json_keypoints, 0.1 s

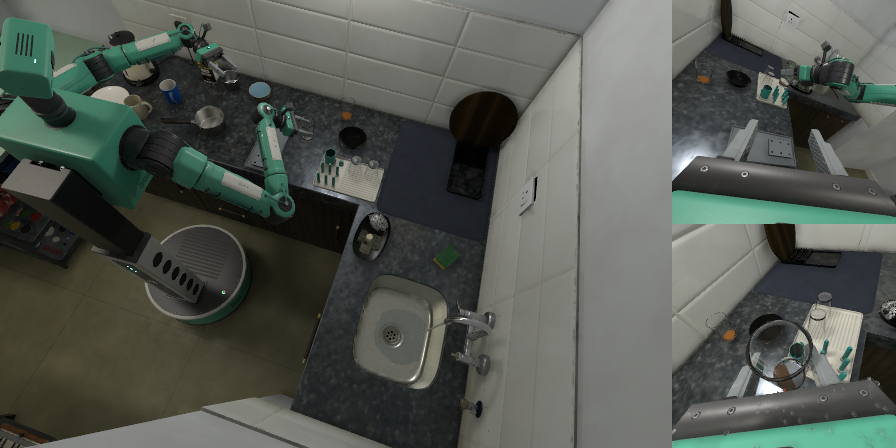R 516 -556 1087, 40 -72 -57, -87 -49 0, 59. L 647 -173 1174, -32 -89 -34, -93 22 30, 68. Base. Camera -407 -871 2223, 42 7 -91, 25 -97 4
{"right": {"points": [467.6, -470.1, 1155.0, 550.0, -537.3, 1086.9, 481.2, -575.5, 1086.7]}, "left": {"points": [684.7, -66.6, 1214.6, 605.9, -163.4, 1186.8, 687.8, -182.5, 1160.6]}, "base": [0.0, 0.0, 0.000]}

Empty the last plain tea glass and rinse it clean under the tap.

{"right": {"points": [467.2, -469.7, 1155.9, 545.3, -539.1, 1087.6, 485.2, -572.5, 1087.4]}, "left": {"points": [684.1, -66.4, 1215.2, 605.2, -163.0, 1187.3, 687.1, -182.1, 1161.1]}, "base": [6.0, -16.8, -0.040]}
